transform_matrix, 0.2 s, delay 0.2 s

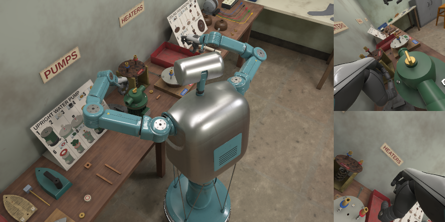R 540 -267 334, 42 9 -90, 89 19 43, 32, tips 16 14 109, 16 80 109, 6 43 75. L 552 175 191, -11 -7 -99, -57 82 0, 3, tips 18 -34 106, 19 -58 108, 7 -45 62. Base. Camera -568 670 1347, 55 -39 -74, -58 -81 0
right matrix: -0.208 0.885 0.416 0.540 0.978 0.187 0.090 -0.267 0.001 0.426 -0.905 0.334; gripper: 0.032; thumb: 0.016 0.014 0.109; index: 0.016 0.080 0.109; middle: 0.006 0.043 0.075
left matrix: -0.816 -0.567 -0.112 0.552 -0.562 0.824 -0.074 0.175 0.134 0.002 -0.991 0.191; gripper: 0.003; thumb: 0.018 -0.034 0.106; index: 0.019 -0.058 0.108; middle: 0.007 -0.045 0.062
base: 0.000 0.000 0.000

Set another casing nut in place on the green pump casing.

right gripper: 0.033; thumb: 0.015 0.014 0.109; index: 0.015 0.080 0.109; middle: 0.007 0.043 0.074
left matrix: -0.816 -0.567 -0.116 0.540 -0.561 0.824 -0.082 0.167 0.142 -0.002 -0.990 0.181; gripper: 0.000; thumb: 0.017 -0.036 0.105; index: 0.019 -0.054 0.106
